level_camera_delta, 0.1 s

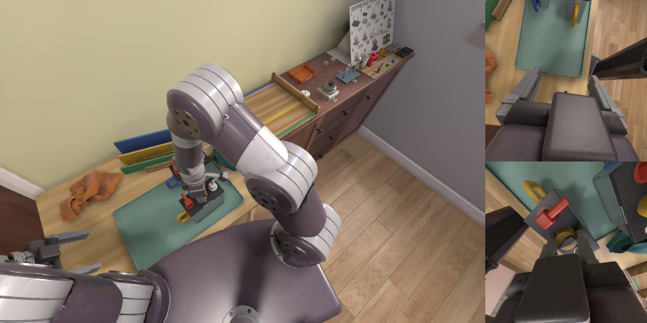R -146 694 297, -1 100 1, -19 -1 98, 40. L -423 625 95, 49 79 37, 60 1 -80, 94. Base. Camera 1754, 0 85 53, 100 0 0

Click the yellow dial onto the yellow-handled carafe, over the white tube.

R500497500500500500490 L500500500 B500500500
